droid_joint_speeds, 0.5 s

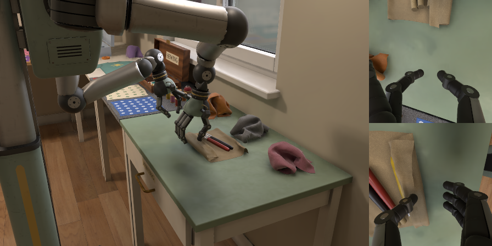R joints 80 10 -109 86 -71 3 -12, 434 -11 811, -20 1 -98, -98 2 20, 49, tips 0 -35 145, 23 33 146, 0 32 147, -23 33 147. L joints -6 -5 0 120 31 -100 -30, 457 220 823, 25 -17 -95, -97 -4 -25, 25, tips 0 22 145, 23 -103 129, 0 -21 147, -23 -103 129. Torso joints 773. Base. Camera -33 -996 1327, 38 84 -39, 91 -41 -1

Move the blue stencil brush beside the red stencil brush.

[0.00, -0.13, -0.04, -0.38, 0.01, 0.13, -0.23, 0.60, 0.000, 0.000, 0.000, 0.000, 0.000, 0.000, 0.000, 0.000, 0.000, 0.000, 0.000, 0.000, 0.00, 0.00, 0.00, 0.00, 0.00, 0.00, 0.00, 0.80, 0.000, 0.000, 0.000, 0.000, 0.000, 0.000, 0.000, 0.000, 0.000, 0.000, 0.000, 0.000, 0.000, 0.000, 0.000, 0.000]
